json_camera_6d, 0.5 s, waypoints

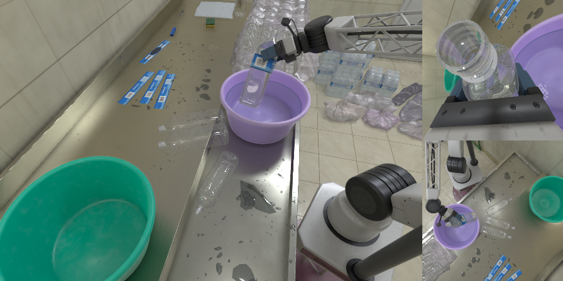R 212 -313 914, -86 26 45, 42 -14 89, 74. Camera 814, -1 -65 -76
{"arm": {"position": [0.212, -0.313, 0.914], "rotation": [-0.292, -0.956, -0.013, 0.424, -0.142, 0.895], "gripper": 0.074}}

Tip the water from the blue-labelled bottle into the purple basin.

{"arm": {"position": [0.192, -0.259, 0.913], "rotation": [-0.184, -0.946, 0.269, 0.280, 0.212, 0.936], "gripper": 0.069}}
